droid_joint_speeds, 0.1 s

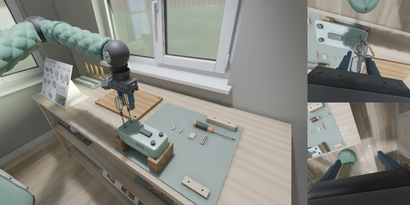R joints -3 118 21 115 -58 93 -148, 565 -478 486, 0 0 -100, 0 -100 0, 110. L joints 106 45 -103 132 96 -81 -90, 555 107 219, 2 0 -100, -8 100 0, 42. Torso joints 623. Base. Camera 263 -335 553, 60 59 -54, 67 -74 -7

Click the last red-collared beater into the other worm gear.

[0.00, 0.00, 0.00, 0.00, 0.00, 0.00, 0.00, 0.00, 0.24, 0.00, 0.10, -0.05, 0.33, -0.11, -0.06, 0.62, 0.002, 0.000, 0.000, 0.00]
